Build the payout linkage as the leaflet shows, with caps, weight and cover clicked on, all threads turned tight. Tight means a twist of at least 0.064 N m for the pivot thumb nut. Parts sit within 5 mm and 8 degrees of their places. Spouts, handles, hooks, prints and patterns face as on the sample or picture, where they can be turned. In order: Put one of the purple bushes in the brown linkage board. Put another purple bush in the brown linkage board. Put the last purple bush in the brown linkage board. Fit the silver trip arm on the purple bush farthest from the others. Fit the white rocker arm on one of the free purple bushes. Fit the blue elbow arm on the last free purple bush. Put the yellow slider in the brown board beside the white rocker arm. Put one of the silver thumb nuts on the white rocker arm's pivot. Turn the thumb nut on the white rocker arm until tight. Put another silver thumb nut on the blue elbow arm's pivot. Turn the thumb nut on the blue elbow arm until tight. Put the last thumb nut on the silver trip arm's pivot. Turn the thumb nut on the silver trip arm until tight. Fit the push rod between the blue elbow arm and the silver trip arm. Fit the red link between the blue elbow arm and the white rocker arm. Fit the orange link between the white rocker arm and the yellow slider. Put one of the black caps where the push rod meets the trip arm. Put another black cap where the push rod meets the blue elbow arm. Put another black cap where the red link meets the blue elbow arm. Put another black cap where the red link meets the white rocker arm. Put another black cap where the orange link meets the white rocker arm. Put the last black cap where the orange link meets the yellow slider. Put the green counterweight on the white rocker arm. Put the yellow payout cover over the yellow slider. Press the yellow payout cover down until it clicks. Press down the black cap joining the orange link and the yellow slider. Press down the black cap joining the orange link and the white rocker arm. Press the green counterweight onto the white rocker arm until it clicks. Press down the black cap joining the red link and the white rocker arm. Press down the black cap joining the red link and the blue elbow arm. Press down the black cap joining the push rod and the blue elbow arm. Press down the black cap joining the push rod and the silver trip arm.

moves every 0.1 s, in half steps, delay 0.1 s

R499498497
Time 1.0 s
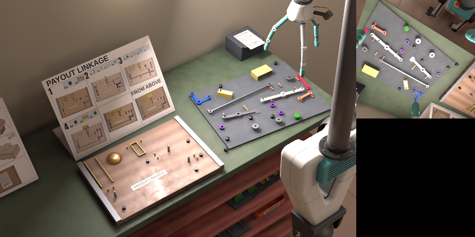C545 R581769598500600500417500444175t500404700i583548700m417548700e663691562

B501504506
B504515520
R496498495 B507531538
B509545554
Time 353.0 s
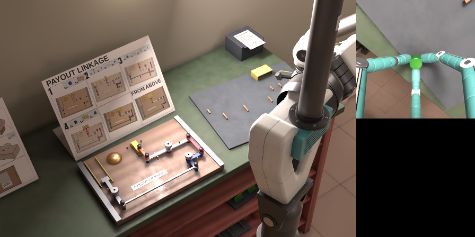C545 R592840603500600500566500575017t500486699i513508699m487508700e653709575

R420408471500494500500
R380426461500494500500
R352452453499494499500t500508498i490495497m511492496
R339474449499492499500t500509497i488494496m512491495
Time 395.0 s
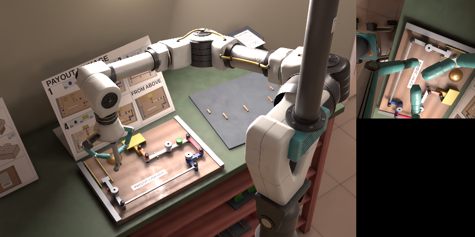C545 R440794508499600500463500593008t500500700i514508646m487508646e506734566

R490450598499536499500
R490480601499534499500
R491492585500530500500
R493498565501526499500
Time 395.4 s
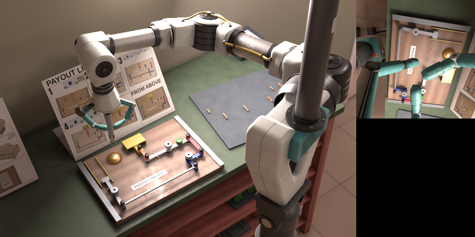C545 R438783521500600500480500598008t500500700i514508646m487508646e511726573

R494498541503518500500
hold
R497500506
hold
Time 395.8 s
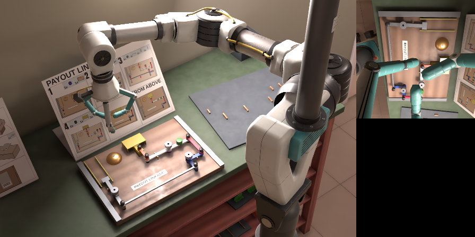C545 R437782532500600500494500600008t500500700i514508646m487508646e513725576

R500498497500500500500
hold
Rt500499500m499500501
Rt500486504i505503514m494503515
Rt500455508i525514540m475514541
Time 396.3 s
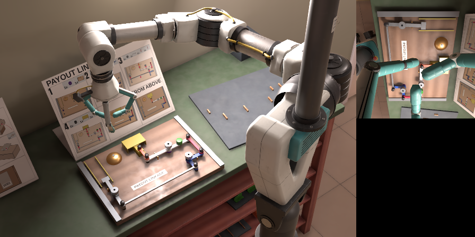C545 R437782533500600500495500600008t500500700i514508646m487508646e513725576

Rt500442506i551529549m449529549
Rt500436497i559534532m442534531
Rt500454493i538522510
Rt500471493m486508500
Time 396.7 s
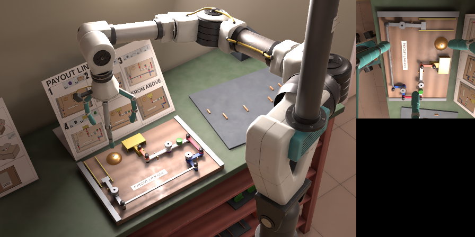C545 R437782533500600500495500600136t500433707i568539700m432539700e513725576

Ri503502499m496502499
Rm498501500
hold
hold
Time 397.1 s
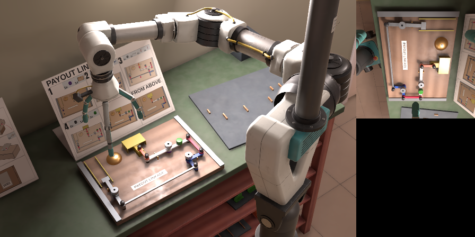C545 R437782533500600500495500600175t500404700i583548699m417548699e513725576

hold
hold
hold
hold
